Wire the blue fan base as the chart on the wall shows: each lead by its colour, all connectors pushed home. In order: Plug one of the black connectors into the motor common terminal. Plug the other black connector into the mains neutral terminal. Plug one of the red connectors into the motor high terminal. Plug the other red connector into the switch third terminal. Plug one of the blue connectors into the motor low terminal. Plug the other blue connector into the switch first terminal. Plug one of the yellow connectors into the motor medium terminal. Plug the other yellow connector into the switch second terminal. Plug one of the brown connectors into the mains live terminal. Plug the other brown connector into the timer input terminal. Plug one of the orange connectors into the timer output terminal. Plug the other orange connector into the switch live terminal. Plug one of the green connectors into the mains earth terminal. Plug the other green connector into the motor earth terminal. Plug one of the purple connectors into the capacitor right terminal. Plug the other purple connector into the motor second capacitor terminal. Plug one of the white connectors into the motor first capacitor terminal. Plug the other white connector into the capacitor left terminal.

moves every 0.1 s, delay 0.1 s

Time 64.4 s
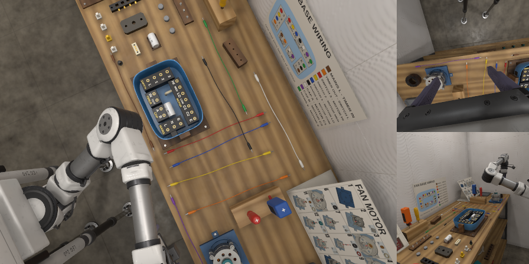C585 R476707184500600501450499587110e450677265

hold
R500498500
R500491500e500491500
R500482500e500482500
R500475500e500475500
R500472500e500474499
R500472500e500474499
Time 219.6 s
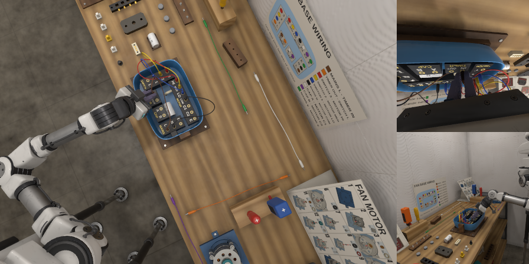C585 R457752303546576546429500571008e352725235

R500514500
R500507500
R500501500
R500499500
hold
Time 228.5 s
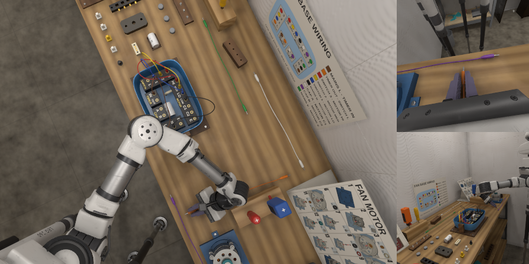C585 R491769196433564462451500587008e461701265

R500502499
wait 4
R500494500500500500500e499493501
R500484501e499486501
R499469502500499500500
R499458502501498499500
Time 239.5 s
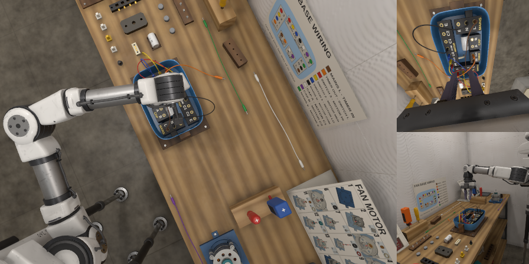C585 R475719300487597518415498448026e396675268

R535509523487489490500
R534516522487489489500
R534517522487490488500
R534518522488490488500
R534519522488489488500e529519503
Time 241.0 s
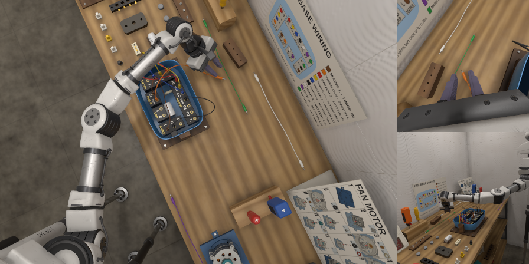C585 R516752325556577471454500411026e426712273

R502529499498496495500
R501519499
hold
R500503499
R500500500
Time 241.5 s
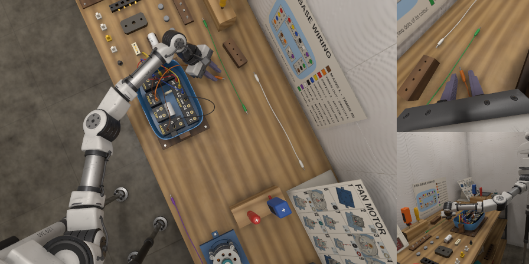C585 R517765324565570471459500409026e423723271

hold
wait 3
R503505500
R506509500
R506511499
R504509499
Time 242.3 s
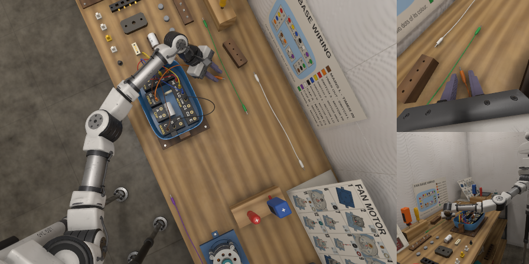C585 R519767324565571471459500409026e425723270

R502506499
R502504500
R501503500
R501503500500500500474
hold
hold
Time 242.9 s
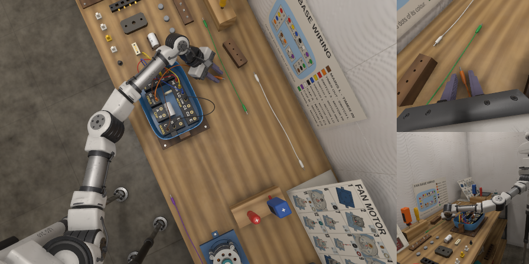C585 R519769324565570472459501409026e426724270

hold
hold
hold
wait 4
R499495498
R498486497500501500500
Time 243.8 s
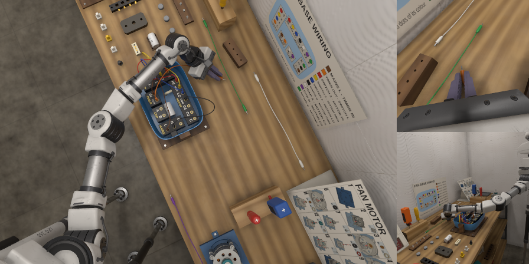C585 R519769325565570472459501409008e426724270

R496475496502506502500
R496471494503511505500
R496470493504515508500e515467507
R496471493505517509500e519466505
R495471494506518509500
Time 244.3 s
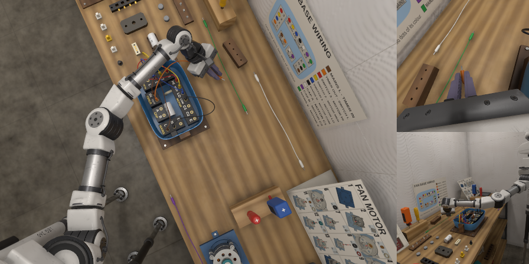C585 R517757322554577466446501416008e429713273

R496471493507518508500
R496471492507518508500
R494471492507517507500
R493472492508517507500
R492473491509518506500
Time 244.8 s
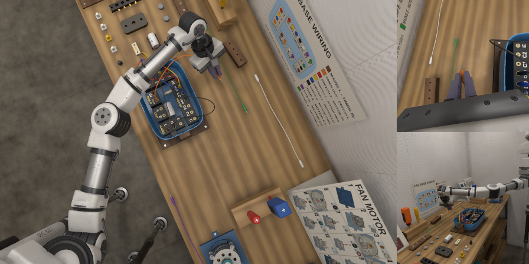C585 R515742318532587462423501436008e437700273

R490473490509518506500
R487475489509518505500e491480501
R485477488509517505500e485481501
R484479486509517504500e482482502
R482481486509518503500e478486501
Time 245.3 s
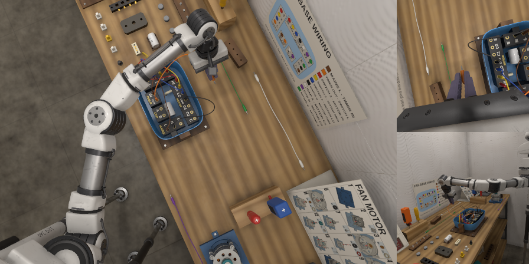C585 R509730313513595470407501463008e432690274

R480484485510518503500e475487501
R479485485510518502500e470480499
R479486484510517501500e468478498
R477488484510517501500
R477489485510517500500
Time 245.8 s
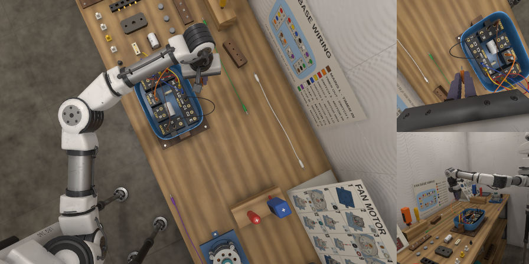C585 R498723305502599486400501493008e417682273

R475489487510518500500
R474490489510518499500
R473490493510517498500
R472490497510517497500e462496491
R471491501510517497500e461497489
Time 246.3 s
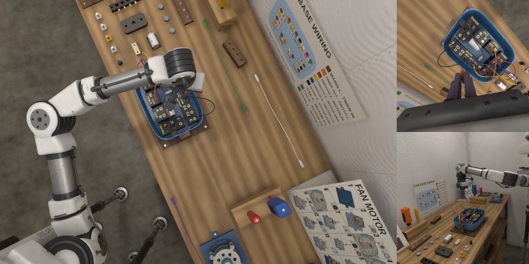C585 R487718299501600502402501521008e403680271

R471492505510518497500e462500488
R472494509510518496500
R473495512510517495500
R474496515509517495500
R475496517509517494500
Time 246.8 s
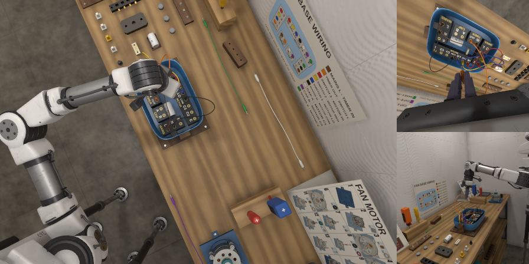C585 R473715302510598517413500549008e384681265

R475497518508517494500e469517485
R475499518508517493500
R476502518508517493500e473532485
R476506517508517492500
R478512516507517492500
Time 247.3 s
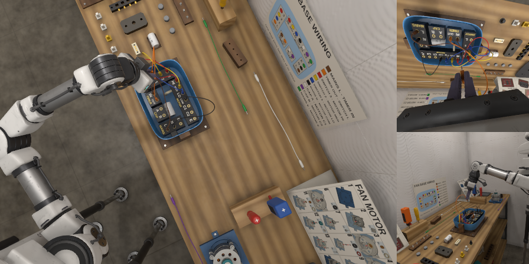C585 R460714310528593525432500573008e369692258

R481518514506517491500
R486523511506518491500
R490527508506518491500
R494529504505518491500e494537486
R497530502504517490500e496535486
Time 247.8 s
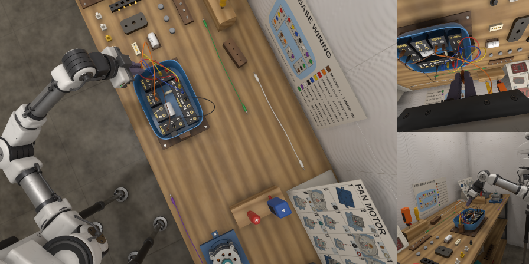C585 R452723316549584523458500591008e362712250

R498531501503517490500
R499531500503517490500
R500531500502515492500
R501529499501511494500
R501524499500506497500
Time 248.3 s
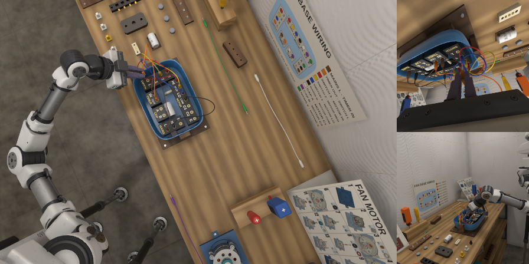C585 R451739317568573509488500599008e363731244

R500518499
R500510500500501500500
hold
hold
hold
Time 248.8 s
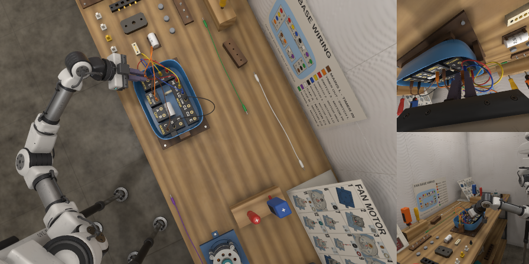C585 R451745317570571506492500600008e364735243

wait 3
R500500498
R500501497
R500504497
R500506498e498501497
R500506499
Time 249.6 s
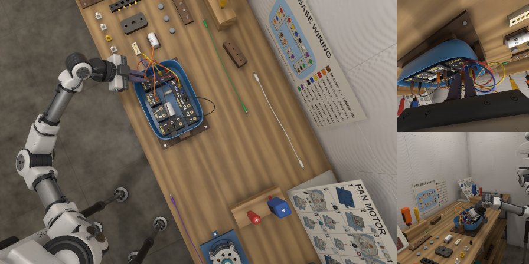C585 R451746316570571506492500600008e364735242

R500503501
R500502503
R500501506
R500500509
R501500512
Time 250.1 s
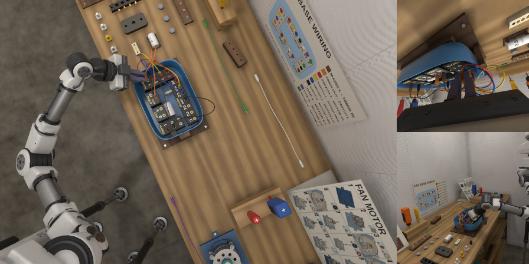C585 R451748317570571506492500600008e364735242

R501500513
R501500513
R500500511
R500500508
R500500504501499500500
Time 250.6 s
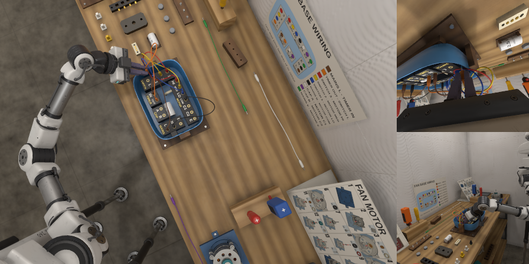C585 R451748324570571506492500600008e367733246

hold
R500497496
R500494492
R499493487
R499496484e492501492
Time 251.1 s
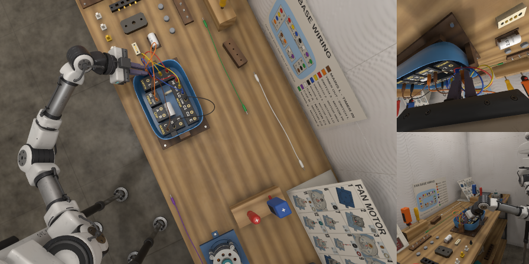C585 R452746321570571507491499600008e366734245

R499498485e492501492
R500499488499501500500
hold
hold
R500500500
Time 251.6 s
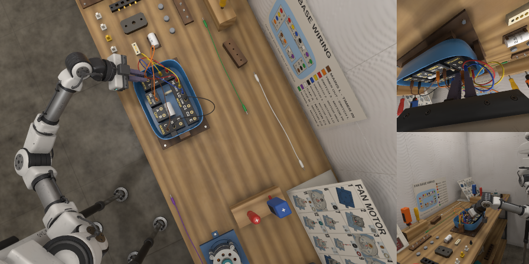C585 R451745316570571506492500600008e364734243

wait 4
R500502499
R501504499
R501506499
R500507500
R500508500
R500508500
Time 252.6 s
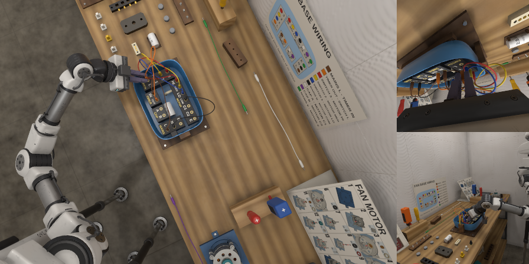C585 R452748316570571506492500600008e364736242

R500506500
hold
hold
R500509500500500500500
R500515499
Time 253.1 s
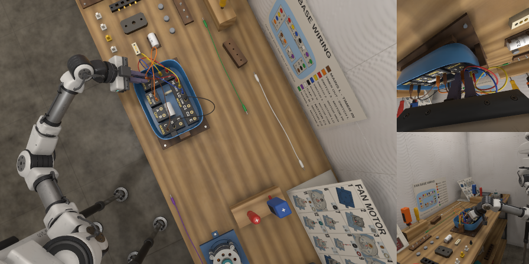C585 R451749316570571506492500600008e364737241

R501518499
R501519500
R501518500
R501514500
R501507500
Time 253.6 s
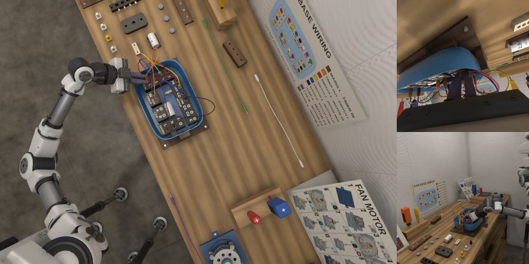C585 R451751316572569507491498600008e365740239

R501501500e498492504
R501499500e497491504
hold
hold
hold
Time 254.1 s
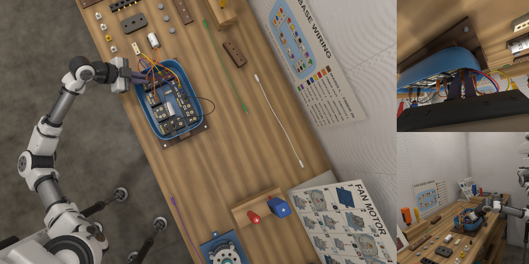C585 R452751316570571506491500600008e364738241

R500500500500500500510
R500500500500500500508
R500501500
hold
hold
R500500500
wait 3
R495495499
R490489499
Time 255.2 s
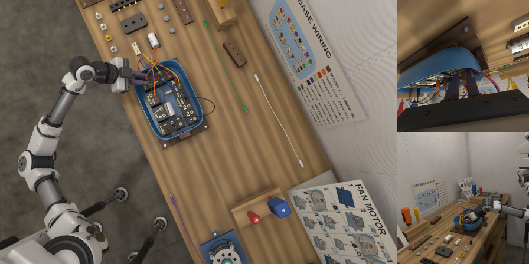C585 R452751316570571506491500600016e364738240

R487479501
R489471503
R495466505500503502500
R501465507500506506516e503465523
R506465509500510510500e510455531
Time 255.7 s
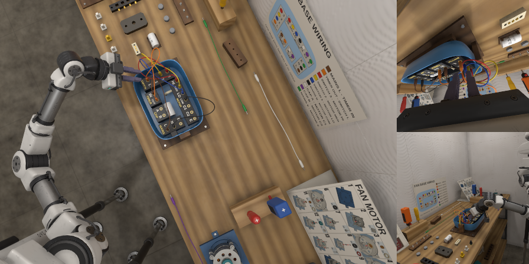C585 R447741317570571506492500600016e362732242

R508465509500513513500e517450534
R509465509501514514500e523450533
R510466509502514515500e526449530
R510466509503514515500
R510467509503515514500
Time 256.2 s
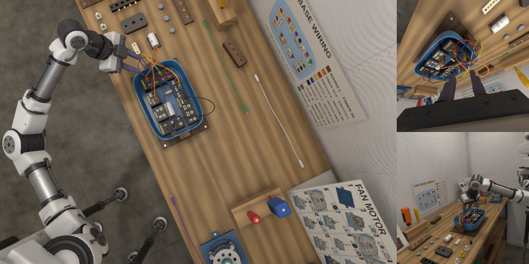C585 R451722322550586492516499599032e374703261

R510467510504515514500
R512468511505514514500e535450515
R514469513506514514500e537447511
R516471516506514513500e541450507
R519477519507514513500e547459506
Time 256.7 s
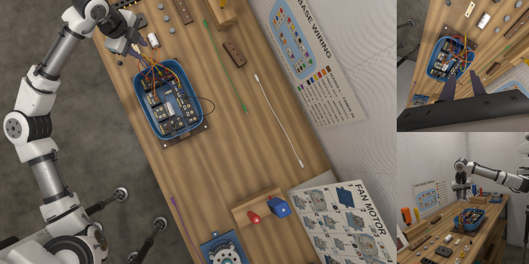C585 R456707327528595489538499592032e388684267

R522484522508514513500e552468505
R524494523508514513500e553481504
R525504523509514512500e550490504
R524513523510514512500
R522519522511514512500
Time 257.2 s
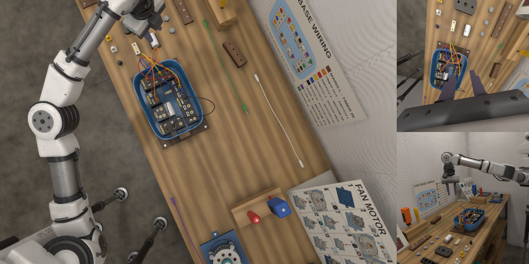C585 R468700338503600499562499579032e418670270

R521524521511514511500
R520527520511514510500
R518528519511514510500
R518528517512515509500
R517528516513515508500
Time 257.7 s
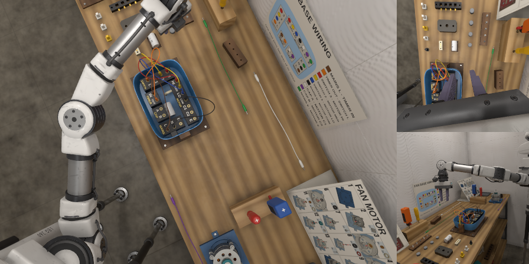C585 R478712349486597518579500561032e429674271

R516529517513514507500
R516528517513514507500
R518528516513514507500
R517528516514514506500
R517528516514515505500
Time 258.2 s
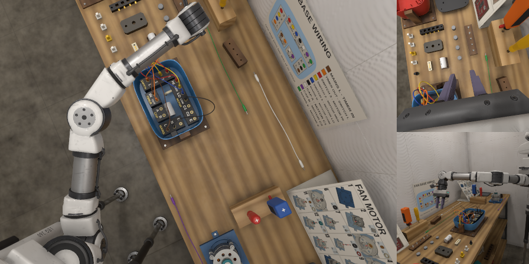C585 R486725356482590541591500542032e430680273

R516528517515515504500
R517527517515514503500
R517528516515514503500e497514502
R517527516514514502500e499514502
R517528516515514501500e497515501
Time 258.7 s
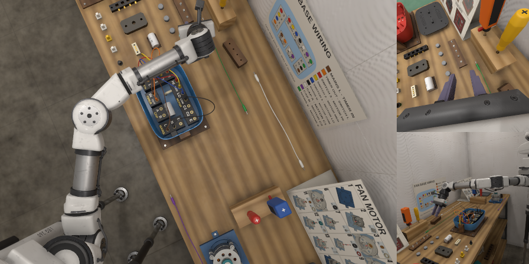C585 R495741365490573567599500515032e429689274

R516528517514514501500
R516529516512512500500
R515529516509509500500
R513530515
R511529513
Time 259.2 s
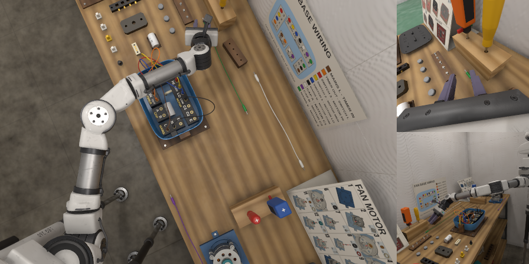C585 R502753373503559580600500496032e430697274

R506523510
R502516507
R500508503
hold
hold
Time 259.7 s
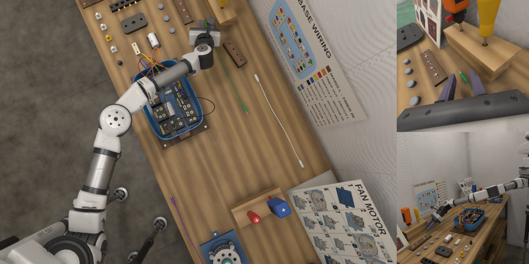C585 R505764378504558581600500495032e438705272

hold
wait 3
R500506505
R499511508
R499513508
R500509505
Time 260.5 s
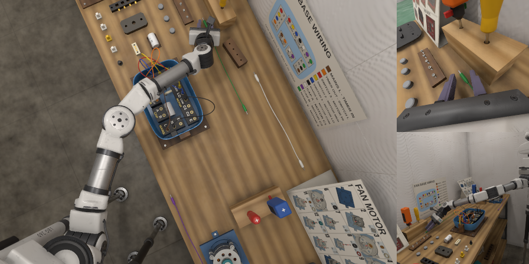C585 R505767380504558581600500495032e440707272

R500508503
R500507502
hold
R500503501500500501467
hold
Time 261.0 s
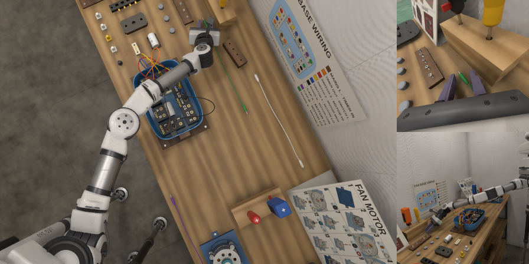C585 R505769381504558581600500495032e443710271

hold
hold
hold
hold
hold
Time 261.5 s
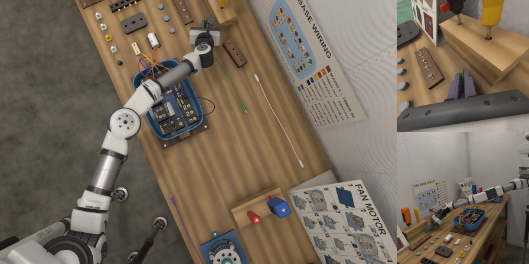C585 R505769381504558581600500495008e444710271

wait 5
R499494500500500500500
R498484500
R496468500499501500500e487477507
R494457498496501500500
R493449497492502500500
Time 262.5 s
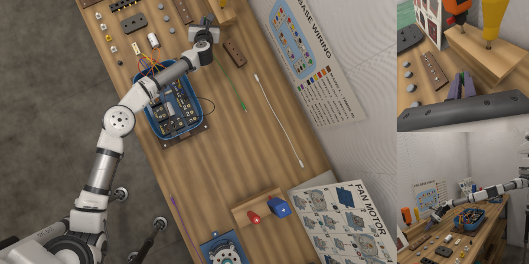C585 R504759381504560580600500494008e439703273

R493447495488503500500
R492447491485503501500
R491449484483504502500
R490457473481505502500
R489466463480505502500e483472499
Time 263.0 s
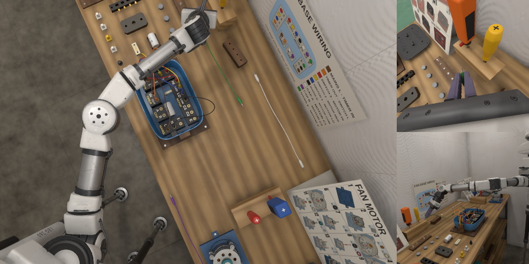C585 R500735375507576565599500489008e433691273

R489478454480504503500e480476498
R490486448480505504500e481482499
R491493445480505504500e481489499
R490495446480504504500e482491498
R490496445480504504500e486493499
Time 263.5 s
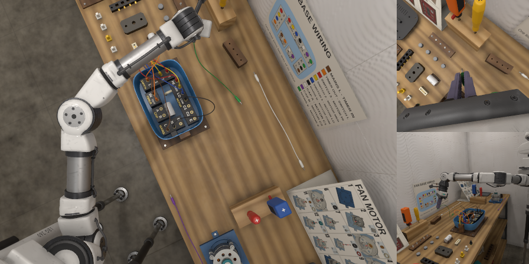C585 R495726348506594533598500480008e422679273

R491496445480505504500e488495499
R491496445480505505500e491495499
R490496445480504506500
R490496445480504506500
R490497444480504506500e494501500
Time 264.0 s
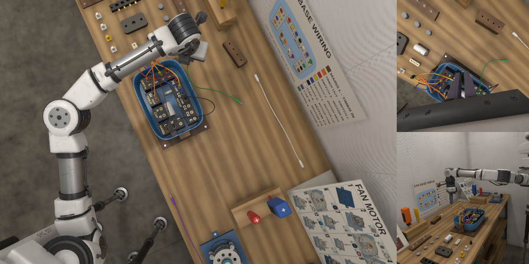C585 R490723321500600500596500471008e416677272

R490497445480504506500e495500500
R490496445481504507500e494495498
R491496445481505507500e497492498
R491498445481505508500e496489496
R491508448481504508500e499493498
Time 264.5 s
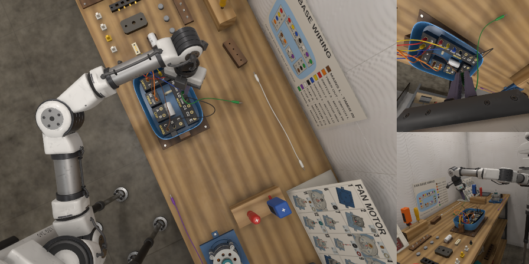C585 R485721293488594469593500463008e413674271

R491520452483504508500e498505501
R494536464485503507500e501517504
R496546477488502505500e506518505
R498548490492501504500e508517504
R499542497496501502500e508517504
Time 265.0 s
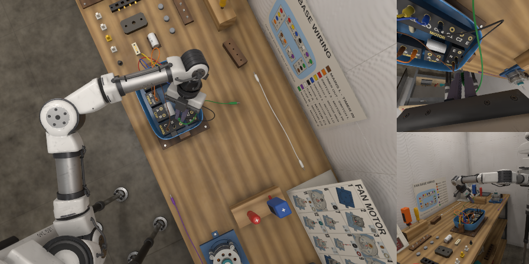C585 R482737278476582448591500458008e414679273

R500531500498501501500
R500520500
R500510500
R500504500
hold
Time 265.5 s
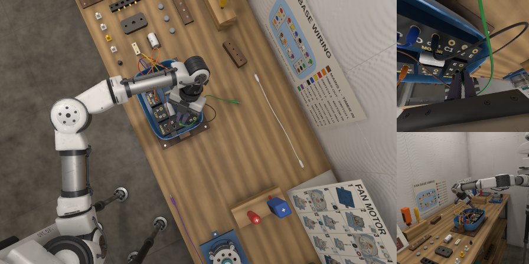C585 R482747278475581447591500458008e416684273

hold
hold
hold
hold
hold
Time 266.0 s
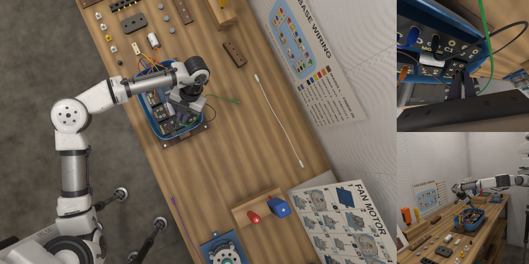C585 R482747278475581447591500458008e416685274

hold
hold
hold
hold
hold
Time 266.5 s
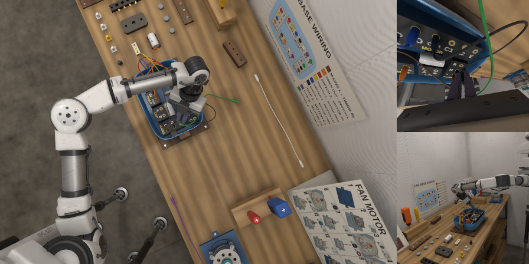C585 R482747278475581447591500458008e416684274

hold
hold
hold
hold
hold
